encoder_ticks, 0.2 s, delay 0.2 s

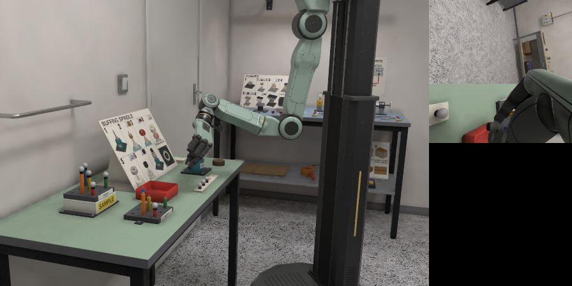R joints 9 3 109 45 -90 -109, 562 77 120, 56 7 -83, -13 99 0, 5, tips 19 38 148, 21 71 151, 8 54 78, -13 50 69. Torso joints 690. Base. Camera 831 1620 523, -22 -95 -21, -97 22 2
2147,2084,3283,2556,1023,806,5,19,38,148,21,71,151,8,54,78,-13,50,69,690,0,0,2048

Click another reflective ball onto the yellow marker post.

2028,2181,3174,2523,1103,871,0,20,44,147,22,64,149,8,54,78,-13,50,69,690,0,0,2048
